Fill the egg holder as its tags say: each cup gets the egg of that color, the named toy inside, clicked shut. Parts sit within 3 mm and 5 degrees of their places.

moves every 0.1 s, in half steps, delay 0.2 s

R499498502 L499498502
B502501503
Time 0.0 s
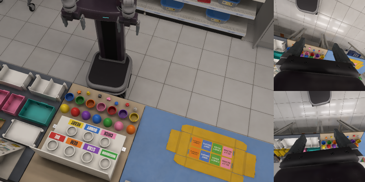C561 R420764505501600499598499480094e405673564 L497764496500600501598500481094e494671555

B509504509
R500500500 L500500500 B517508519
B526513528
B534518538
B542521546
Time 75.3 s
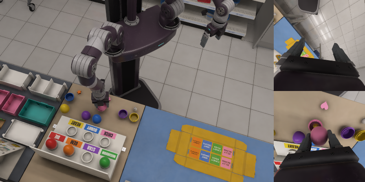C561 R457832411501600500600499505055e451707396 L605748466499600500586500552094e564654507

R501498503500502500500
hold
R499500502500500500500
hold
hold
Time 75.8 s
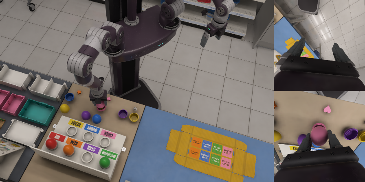C561 R455832413500600501600500502055e448707398 L605748465499600500586500552094e564654507

R502512501
R502526501
R502536501
R500538500497500501500
R500534500
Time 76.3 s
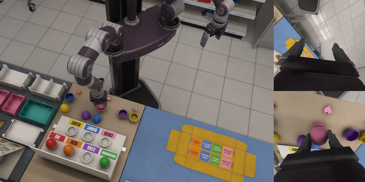C561 R455835413500600501600500502055e448711397 L605748466499600500586500552094e564654507

R499524502
R501518503
R499518502
R499518502
hold
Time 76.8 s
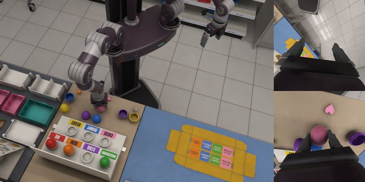C561 R455842413500600500600500502055e447718395 L605748466499600500586500552094e564654507

hold
R500502500
R500484500
R501450498
R502420490
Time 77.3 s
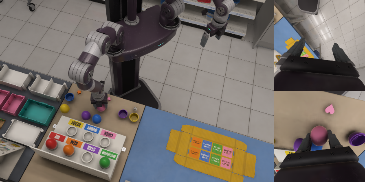C561 R454843413500600500600500502055e447718395 L605748466499600500586500552094e564654507

R507424464
R514446435
R517472410
R517492399
R516500395500500500500
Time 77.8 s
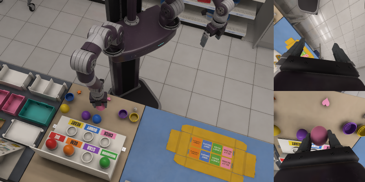C561 R456828406500600500600500502055e454701398 L605748466499600500586500552094e564654507

R516502397
R515504399
R517508399
R518512402
R515514409
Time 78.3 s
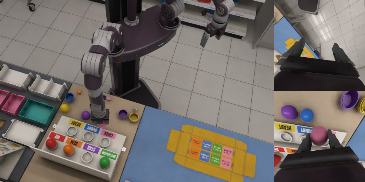C561 R460827378500600501600500502055e463702393 L605748465499600500586500552094e564654507

R511510431
R507506458
R503502482
hold
hold
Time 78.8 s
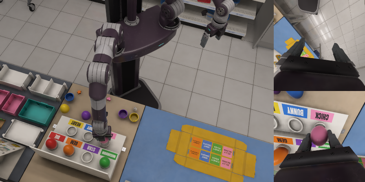C561 R463830357500600500600500502055e468711389 L605748465499600500586500552094e564654507

hold
R501508503
R503520503
R502532505
R500536504502500501500
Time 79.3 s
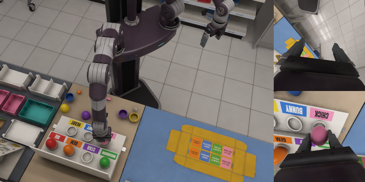C561 R464831357500600500600500502055e468712388 L605748466499600500586500552094e564654507

R499528502
R501516503500500500513
hold
hold
R499498502
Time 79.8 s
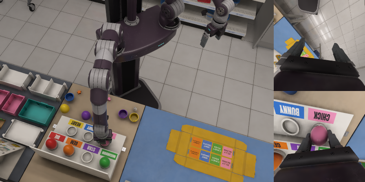C561 R464839357500600501600500502060e468719387 L605748465499600500586500552094e564654507

R499496502
R500482506
R501462513
R510438530
R524426550
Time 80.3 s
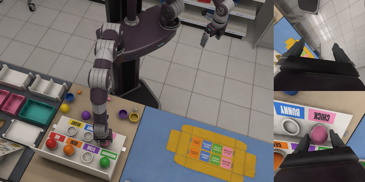C561 R464837358500600501600500502068e468718387 L605748465499600500586500552094e564654507

R546446571
R564476586500500500466
R574502592500496500500
R577514591502494501500
R577522591503492499500
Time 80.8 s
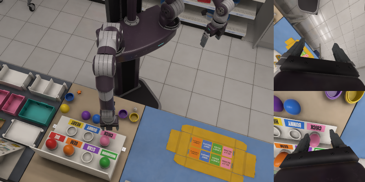C561 R474826373500600500600500502053e474702392 L605748466499600500586500552094e564654507

R575524590501492498500
R572526592500492500500
R572524592500490500500
R574524588501490498500
R569524582501492498500e597532526 Le500502500
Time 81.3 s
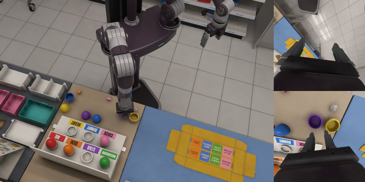C561 R495832396499600500600501509034e493704395 L605748466500600500586500552094e564654507

R552518565501494498500
R535512543
R515506523503498499500
hold
R499500502
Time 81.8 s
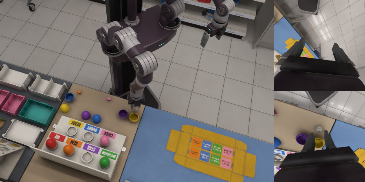C561 R509836412499600500599501514034e515710402 L606748466499600500586500552094e564655507

hold
R500500500
R497508501499500497500
R496520500
R496536500
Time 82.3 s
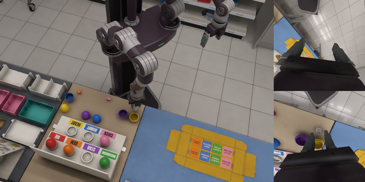C561 R509837412500600501599500515034e516711402 L605748466499600500586500552094e564655507

R496544500
R497534501
R499518502
R499506502
hold
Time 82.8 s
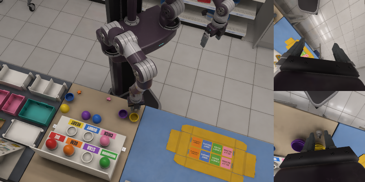C561 R509846411500600501599500515034e516720400 L605748465499600500586500552094e564655507

hold
R499498502500500500474
hold
hold
hold
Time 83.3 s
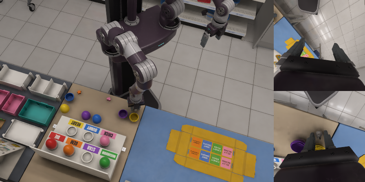C561 R509846412500600500599500515017e516721400 L605748466499600500586500552094e564655507

R497498501
R497484501
R495464502
R476442506498498499500
R452432509
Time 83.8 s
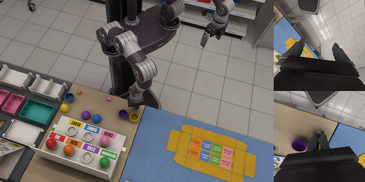C561 R508844412500600500599500515013e516719400 L605748465499600500586500552094e564655507

R422452515500498500500
R399482519502496501500
R385498521502496501500
R386500519500496500500
R385500521499496502500
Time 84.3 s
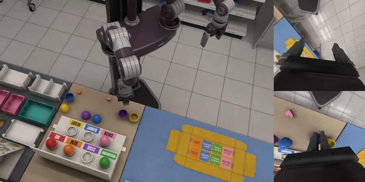C561 R491833415502600500598498518013e499709396 L605748466499600500586501552094e564655507

R385498522499496502500
R386498523499496502500
R386500523499496504500
R385500522499496504500
R385500521501496503500
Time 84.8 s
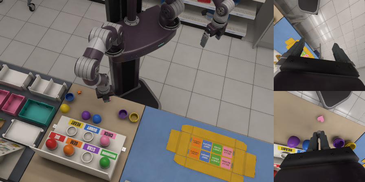C561 R460833420502600500598498522013e455711396 L605748466499600500586501552094e564655507

R387500521501496503500
R387500521501496503500
R385500521501496503500
R385500521501496503500
R388500519501496503500
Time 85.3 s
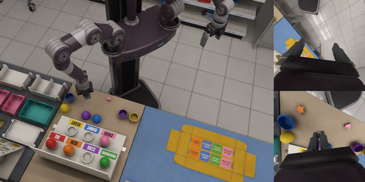C561 R431834426502600500597498525013e423708417 L605748466499600500586501552094e564655507

R393498517501496503500
R416498513499496502500
R446498507
R473498503
R491498501500500500500
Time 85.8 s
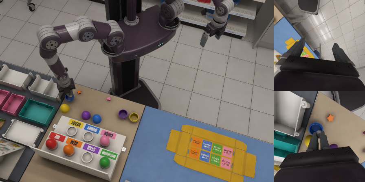C561 R405834431501600500596499529013e410707433 L605748466499600500586500552094e564655507

hold
hold
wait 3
R504498501
hold
hold
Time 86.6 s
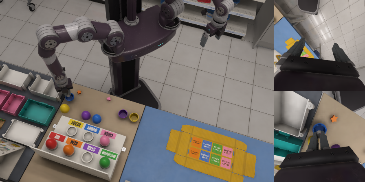C561 R403834431501600500596499529013e409707434 L605748466499600500586500552094e564655507

hold
R502510501
R502524501
R502530501501500503500
R500528500
R502522501
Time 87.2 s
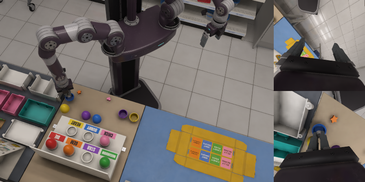C561 R403836431501600500596499529013e408710434 L605748466499600500586500552094e564655507

R502512501500500500510
hold
hold
R502498501
R502496501
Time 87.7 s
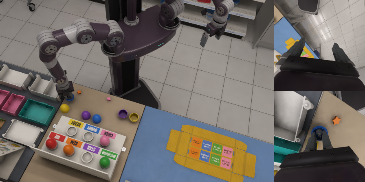C561 R403841431500600501596499529023e408714433 L605748466499600500586500552094e564655507

R504484500
R510472495500500500540
R533468476500496500540
R559474456500494500540
R578484442500492500511
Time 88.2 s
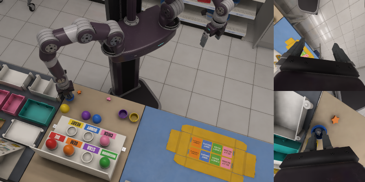C561 R404839431500600500596500529028e409712433 L605748466500600500586500552094e564655507

R584494438500490500500
R584498436500490500500
R584498436498492499500
R586498436498492499500
R586498436499490497500
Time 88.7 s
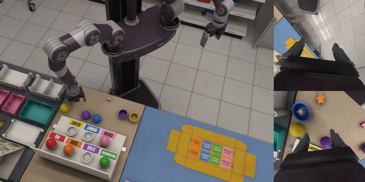C561 R422835416499600501593500536070e423708415 L605748466500600500586500552094e564655507

R583500439501490498500
R577500444500492500500
R559500456498494499500
R537498471
R518498487
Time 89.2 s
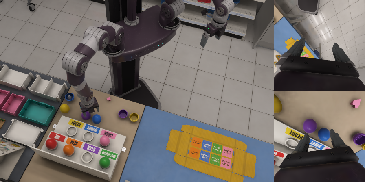C561 R443835399499600501590500543070e445708399 L605748465500600500586500552094e564655507

hold
hold
hold
hold
hold
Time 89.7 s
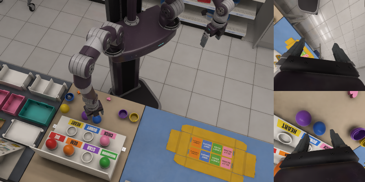C561 R448835395500600500590500544070e450708397 L605748466499600500586500552094e564655507

R499508502
R499518502
R500534504
R500548504500498500500
R499550502
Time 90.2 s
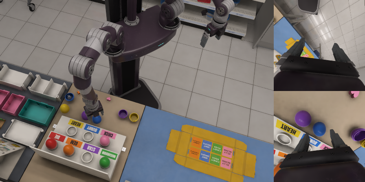C561 R448837395500600500590500544070e449710396 L605748466499600500586500552094e564655507

R499542502
R501526503
R501514503
hold
hold
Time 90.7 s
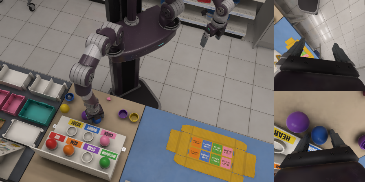C561 R448849395500600501589500545070e448721394 L605748465499600500586500552094e564655507

R500498500500500500473
hold
hold
hold
R501496503
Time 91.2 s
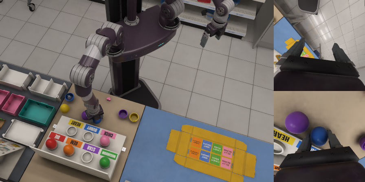C561 R448850395500600501589500545055e448722394 L605748465499600500586500552094e564655507

R501484503
R499468502
R495442507
R486424514500502500500
R462436533500510500500
R438462551501520498500
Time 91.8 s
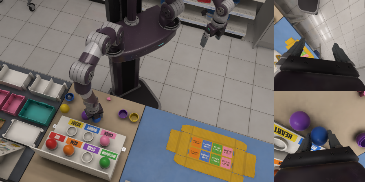C561 R448843395500600500589500545054e448716395 L605748465499600500586500552094e564655507

R423484561500524500500
R418492563502524501500
R418496565502522501500
R419496566502522501500
R422496565501522503500
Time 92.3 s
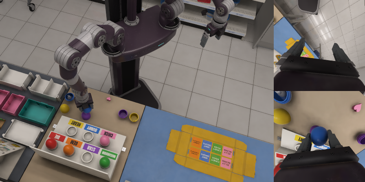C561 R432834408501600500595499530054e432706408 L605748466499600500586500552094e564655507

R420494564501522503500
R423496563499522502500
R429496557500522500500
R448498542500516500500
R466498528500510500500
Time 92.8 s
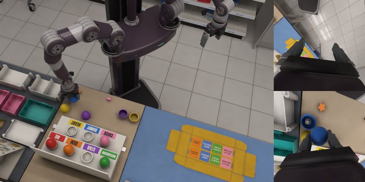C561 R411833425501600500599499511054e415706427 L605748466499600500586500552094e564655507

R484498513
hold
hold
hold
R501512503499502502500e507514503 Le500498500
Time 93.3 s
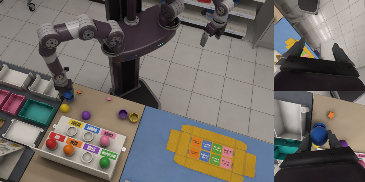C561 R403832431501600500600499503054e411706435 L605748466499600500586500552094e564655507

R501526503e509530504 Le501498498
R504536501e509538504 Le501498498
R504538501e507540503 Le500498500
R502532501e504532500
R502524501e502526501 Le497504501
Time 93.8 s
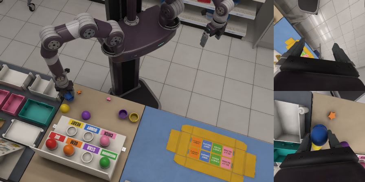C561 R403837431500600500600500502054e412711435 L605748466500600500586500552094e564654507

R502518501e502520501 Le499500502
R502518501
R502518501
hold
hold
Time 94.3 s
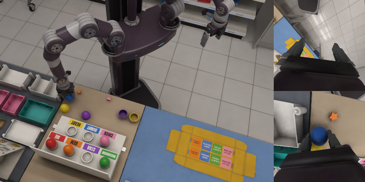C561 R403842431500600500600500502054e413716435 L606748466499600500586501552094e564654507

R502502501
R502482501
R503446497
R509414486
R528424459
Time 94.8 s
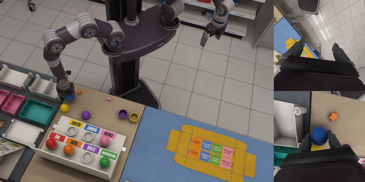C561 R403841431500600500600500502054e413715436 L605748466499600500586500552094e564655507

R544452429
R552478408
R555492401500500500500
R555498399
R557500402
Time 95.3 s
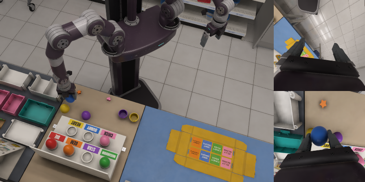C561 R410827418500600500600500502054e424701427 L605748466499600500586500552094e564655507

R558500402
R556498404
R557502402
R557506402
R555510405
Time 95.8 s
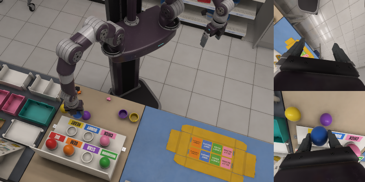C561 R424827392499600501600501502054e438703410 L605748466500600500586500552094e564655507

R551512410498500499500
R540510429
R526506454
R514500480
hold
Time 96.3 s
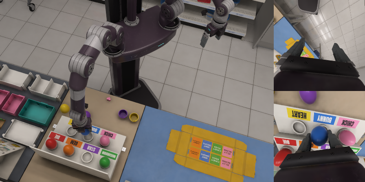C561 R437830369500600501600500502054e450711398 L605748465499600500586500552094e564655507

hold
R499498502
hold
R501500503
R501508503
R501520503
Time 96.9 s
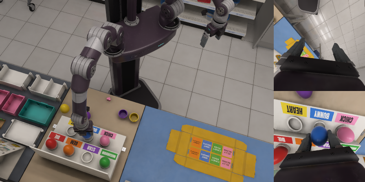C561 R438830366500600500600500502054e451712397 L605748465499600500586500552094e564655507

R501532503
R501536503
R500530504
R501516503500498500514
R501504503
